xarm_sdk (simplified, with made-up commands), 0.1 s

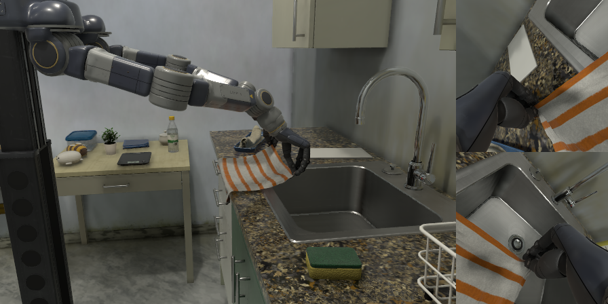R 711 -162 966, 0 -14 -99, 100 0 0, 0, tips 15 44 124, 22 51 126, 4 48 125, -12 47 121, -28 49 110. L 711 138 968, 0 27 -96, -100 0 0, 0, tips 14 -45 122, 22 -52 126, 2 -49 127, -13 -46 122, -27 -49 109. Base. Camera 374 -1207 1334, 12 95 -27, 99 -13 -1
right.set_servo_cartesian([711.3, -162.1, 965.9, -179.9, 7.9, 89.8])
right.set_gripper_position(0)
right.move_thumb(15.2, 44.2, 123.9)
right.move_index(22.4, 51.2, 125.9)
right.move_middle(4.5, 48.0, 124.6)
right.move_ring(-12.4, 47.1, 121.3)
right.move_little(-27.9, 49.2, 109.5)
left.set_servo_cartesian([711.5, 137.7, 968.2, -179.9, 15.8, -90.2])
left.set_gripper_position(0)
left.move_thumb(13.7, -45.5, 122.3)
left.move_index(22.1, -51.9, 126.2)
left.move_middle(2.0, -49.0, 126.5)
left.move_ring(-12.8, -46.4, 121.7)
left.move_little(-27.2, -49.1, 109.4)
base.move(0.0, 0.0, 0.0)

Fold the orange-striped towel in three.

right.set_servo_cartesian([726.3, -162.1, 965.8, -180.0, 7.9, 89.8])
right.move_thumb(19.2, 75.8, 106.9)
right.move_index(18.3, 29.3, 115.9)
right.move_middle(4.6, 39.3, 119.7)
right.move_little(-27.8, 49.1, 109.5)
left.set_servo_cartesian([724.5, 137.7, 967.1, -179.7, 15.8, -90.0])
left.move_thumb(19.7, -73.3, 106.5)
left.move_index(18.6, -29.7, 115.7)
left.move_middle(4.7, -38.0, 119.9)
left.move_ring(-12.8, -47.2, 121.7)
left.move_little(-27.5, -49.3, 109.4)
